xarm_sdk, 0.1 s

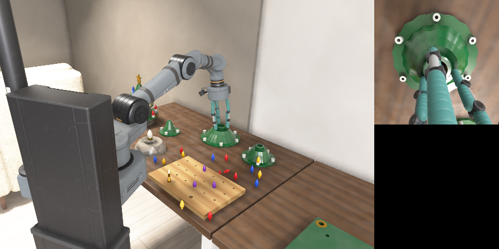R 694 -196 76, 0 -14 -99, -85 -52 7, 53. Base. Camera -592 -502 664, 85 32 -41, 36 -93 1
arm.set_servo_cartesian([694.3, -196.1, 76.0, 176.1, -6.9, -58.3])
arm.set_gripper_position(351)
base.move(0.0, 0.0, 0.0)

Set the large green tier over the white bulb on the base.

arm.set_servo_cartesian([694.4, -196.3, 75.7, 176.1, -6.9, -58.3])
arm.set_gripper_position(273)
